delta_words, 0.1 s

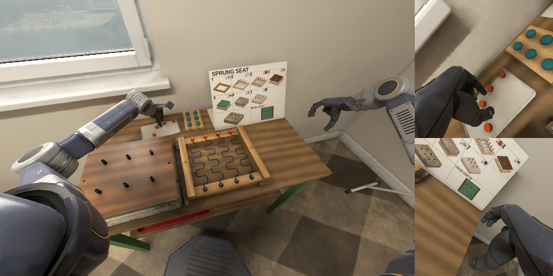R 467 439 462, 0 100 0, -25 0 97, 72, tips 15 3 125, 23 90 126, 6 91 126, -10 40 66, -21 39 60. L -237 542 563, 0 100 0, 5 0 -100, 15, tips 15 -26 124, 15 -68 126, 7 -43 72, -10 -40 66, -21 -39 59. Base. Head 11 50. Camera 611, 0 77 64, 100 0 0

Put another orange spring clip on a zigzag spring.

R right 0 tipaway 0 open 1t500500500i500500500m500500500r500500499l500500500 L left 25 down 11 away 13 tipaway 0t500500500i500500500m500500501r500500499l500500501 B500500500
